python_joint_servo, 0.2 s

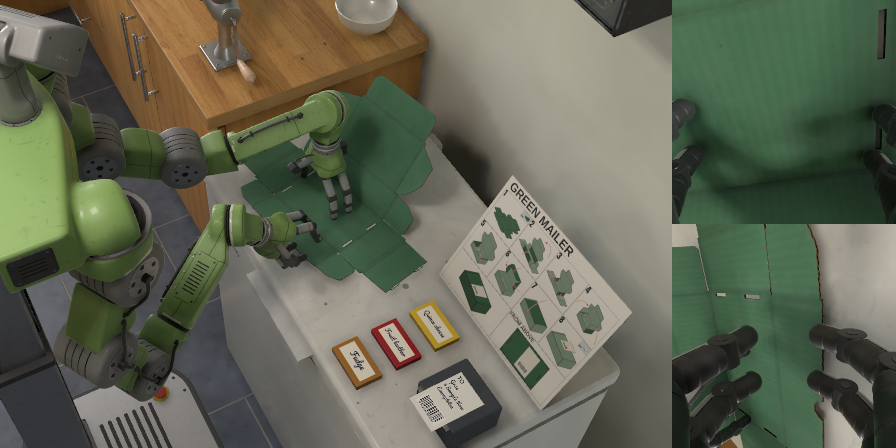R joints -29 -30 40 107 13 -91 -135, 482 -44 54, 67 10 -74, -73 -11 -68, 33, tips 19 -25 147, 18 25 147, -18 24 146, -18 -25 147. L joints -12 27 26 53 49 -133 -28, 604 88 16, 1 0 -100, -2 100 0, 120, tips 18 68 147, 18 -68 147, -18 -67 147, -18 68 147. Torso joints 702. Base. Camera -55 -1093 1623, 31 53 -79, 88 -48 2
right.servo_j([-0.500, -0.524, 0.699, 1.861, 0.228, -1.591, -2.351])
right.gripper.move(0.033)
right.move_thumb(0.019, -0.025, 0.147)
right.move_index(0.018, 0.025, 0.147)
right.move_middle(-0.018, 0.024, 0.146)
right.move_ring(-0.018, -0.025, 0.147)
left.servo_j([-0.206, 0.474, 0.450, 0.925, 0.859, -2.329, -0.483])
left.gripper.move(0.120)
left.move_thumb(0.018, 0.068, 0.147)
left.move_index(0.018, -0.068, 0.147)
left.move_middle(-0.018, -0.067, 0.147)
left.move_ring(-0.018, 0.068, 0.147)
torso.move(0.702)
base.move(0.000, 0.000, 0.000)

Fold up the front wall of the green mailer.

right.servo_j([-0.456, -0.535, 0.657, 1.860, 0.263, -1.494, -2.482])
right.gripper.move(0.034)
right.move_thumb(0.019, -0.024, 0.147)
left.servo_j([-0.226, 0.467, 0.396, 0.932, 0.779, -2.272, -0.536])
left.gripper.move(0.105)
left.move_thumb(0.017, 0.059, 0.149)
left.move_index(0.018, -0.047, 0.151)
left.move_middle(-0.018, -0.066, 0.147)
left.move_ring(-0.018, 0.067, 0.147)
torso.move(0.700)
